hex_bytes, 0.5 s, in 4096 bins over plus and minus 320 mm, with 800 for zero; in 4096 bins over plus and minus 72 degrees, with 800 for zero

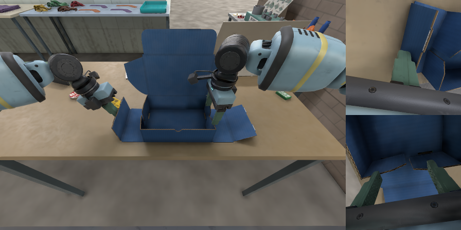R 140 349 322, -1 100 3, -8 -3 100, 79. L -213 377 336, 38 92 0, 92 -38 0, 0. Base. Head 0 49. Camera 1256, 0 75 66, 100 0 0

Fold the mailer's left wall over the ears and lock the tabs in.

8008008008008008004667FE92677F87F7FE804CB6800800800800800
